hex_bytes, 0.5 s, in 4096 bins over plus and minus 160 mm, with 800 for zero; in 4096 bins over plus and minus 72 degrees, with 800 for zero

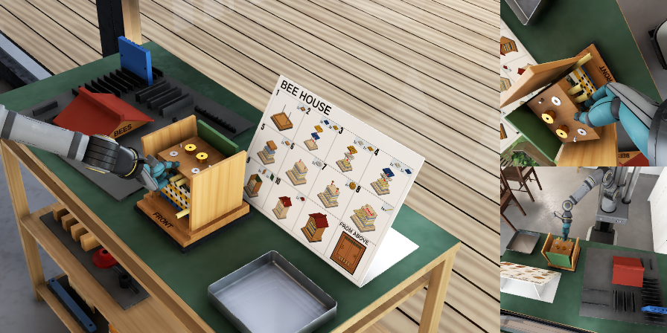R -155 976 1284, 66 10 74, -5 100 -8, 0, tips 13 36 104, 13 48 105, 5 38 52. Base. Camera 1131, 0 60 80, 100 -1 0

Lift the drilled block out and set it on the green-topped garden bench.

8047A37ED800800800FF3800800800800800800800800800800800800
